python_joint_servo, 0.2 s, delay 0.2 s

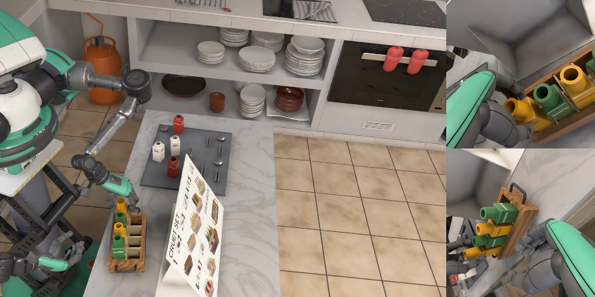R joints -50 66 22 125 120 -38 52, 323 -194 139, -2 100 -7, 68 -4 -74, 30, tips 15 24 125, 21 70 125, 4 69 125, -12 70 122, -28 72 109. L joints 94 16 -108 115 55 -95 127, 383 -12 123, -1 0 -100, -91 -41 1, 32, tips 15 -22 124, 24 -69 125, 7 -70 125, -10 -43 56, -22 -42 50. Torso joints 351. Base. Camera 917 -818 1232, -19 73 -66, 94 32 9
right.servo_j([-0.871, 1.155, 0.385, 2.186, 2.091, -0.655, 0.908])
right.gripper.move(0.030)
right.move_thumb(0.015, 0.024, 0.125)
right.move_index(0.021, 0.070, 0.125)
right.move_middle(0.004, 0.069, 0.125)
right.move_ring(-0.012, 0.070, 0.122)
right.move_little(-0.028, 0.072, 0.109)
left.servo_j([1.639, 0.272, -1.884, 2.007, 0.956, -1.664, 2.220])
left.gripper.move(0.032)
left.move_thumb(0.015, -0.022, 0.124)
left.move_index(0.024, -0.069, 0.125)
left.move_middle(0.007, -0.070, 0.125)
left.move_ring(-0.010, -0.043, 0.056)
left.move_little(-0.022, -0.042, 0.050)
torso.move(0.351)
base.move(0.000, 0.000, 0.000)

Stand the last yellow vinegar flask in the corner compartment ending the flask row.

right.move_thumb(0.015, 0.024, 0.124)
right.move_little(-0.028, 0.071, 0.109)
left.servo_j([1.619, 0.269, -1.902, 1.998, 0.932, -1.653, 2.230])
left.gripper.move(0.017)
left.move_thumb(0.017, -0.048, 0.117)
left.move_index(0.022, -0.056, 0.122)
left.move_middle(0.006, -0.057, 0.121)
left.move_ring(-0.011, -0.042, 0.057)
left.move_little(-0.021, -0.041, 0.051)
